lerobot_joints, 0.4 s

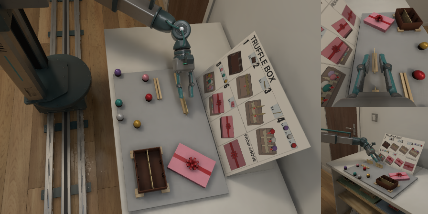R joints 34 80 134 123 -56 -56 -101, 636 -583 78, 0 -83 -56, -100 0 0, 25. Torso joints 642. Camera 388 -1014 837, 17 45 -88, 98 -18 9
{"j1.pos": 33.9, "j2.pos": 79.7, "j3.pos": 134.5, "j4.pos": 122.6, "j5.pos": -56.1, "j6.pos": -56.2, "j7.pos": -101.2, "grip.pos": 27, "t1.pos": 642.4}

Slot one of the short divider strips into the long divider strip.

{"j1.pos": 33.8, "j2.pos": 77.6, "j3.pos": 137.6, "j4.pos": 125.8, "j5.pos": -57.4, "j6.pos": -55.5, "j7.pos": -98.7, "grip.pos": 16, "t1.pos": 642.5}
